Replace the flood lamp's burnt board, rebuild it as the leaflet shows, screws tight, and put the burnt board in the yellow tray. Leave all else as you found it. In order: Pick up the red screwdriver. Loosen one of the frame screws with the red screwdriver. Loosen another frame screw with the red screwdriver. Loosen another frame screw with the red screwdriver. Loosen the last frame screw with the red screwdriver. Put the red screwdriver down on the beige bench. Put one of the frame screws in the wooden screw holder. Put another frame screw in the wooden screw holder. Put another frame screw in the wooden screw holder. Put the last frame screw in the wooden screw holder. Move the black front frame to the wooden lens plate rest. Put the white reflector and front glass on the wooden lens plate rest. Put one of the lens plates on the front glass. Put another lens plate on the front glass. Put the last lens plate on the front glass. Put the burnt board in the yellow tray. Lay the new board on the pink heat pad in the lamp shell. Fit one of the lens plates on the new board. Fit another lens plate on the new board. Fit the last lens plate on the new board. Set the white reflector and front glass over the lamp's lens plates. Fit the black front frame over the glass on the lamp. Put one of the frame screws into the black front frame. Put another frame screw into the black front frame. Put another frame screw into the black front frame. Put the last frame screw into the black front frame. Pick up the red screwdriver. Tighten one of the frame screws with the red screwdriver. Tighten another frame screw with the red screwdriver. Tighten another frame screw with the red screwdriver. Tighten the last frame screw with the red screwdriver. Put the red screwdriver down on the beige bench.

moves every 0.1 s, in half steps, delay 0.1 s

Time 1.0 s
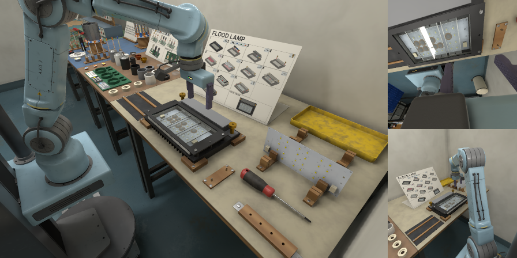C538 R495581394500600501563500422072e415514393

hold
B500497500
B500488500
B500475500
B500463500
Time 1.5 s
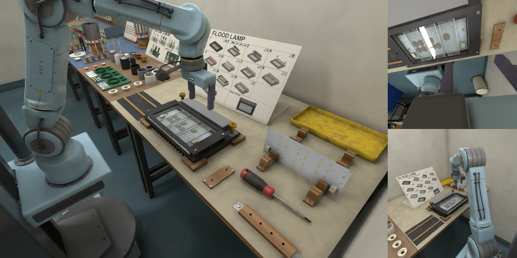C538 R497581392500600500563500422072e417514391

B500453500
B500446500
B500442500
B500439501
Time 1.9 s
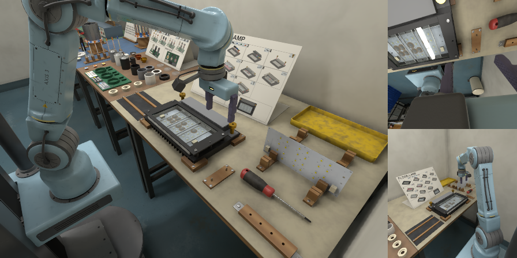C538 R510581375500600500563500422072e429514376

B500440501
B500442500
B500446500
B500454500
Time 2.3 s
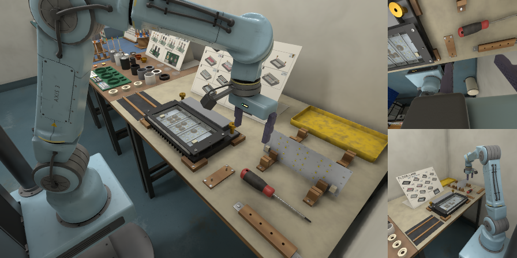C538 R527581354500600501563500422072e445514355

B500464500
B500475500
B500487500
hold
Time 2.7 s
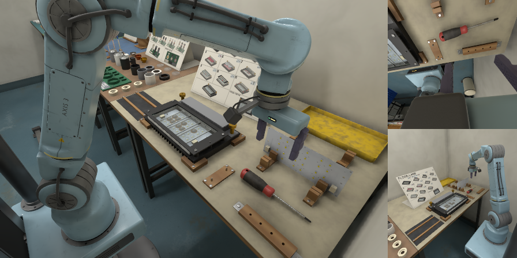C538 R536581343500600501563501422072e456514342

hold
hold
hold
hold
E504508
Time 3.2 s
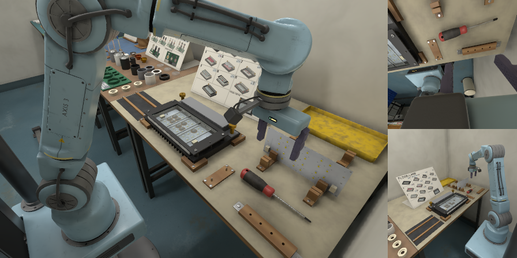C538 R536581343500600501563500422072e456514341

E514530
E526554
E531566
E525554
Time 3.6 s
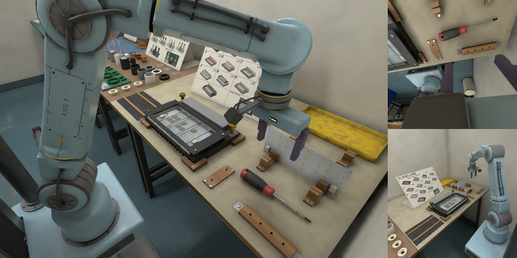C538 R536581343500600501563500422072e456514341

hold
hold
hold
hold
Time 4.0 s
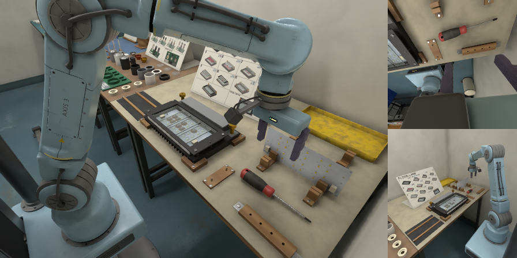C538 R536581343500600501563500422072e456514341

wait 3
R500496500497496501500
R497496501494488500500
R493508502485474501500
R490520503476458502500
